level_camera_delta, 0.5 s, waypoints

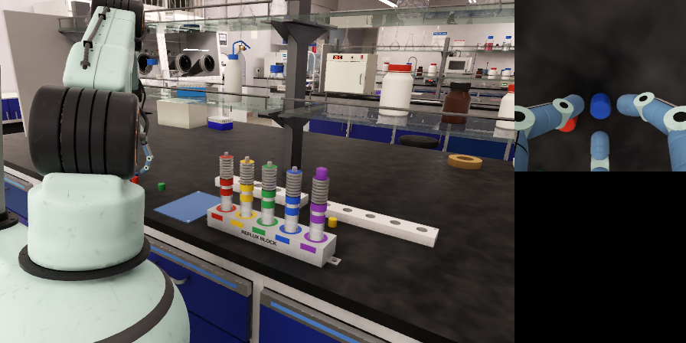R -391 352 1076, -1 100 0, 58 0 82, 36, tips 0 -25 147, 23 13 147, -23 13 146. Base. Camera 1205, 1 31 95, 100 -2 0

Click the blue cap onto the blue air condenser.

R500511500500500500488t500506499i495497500m504498500
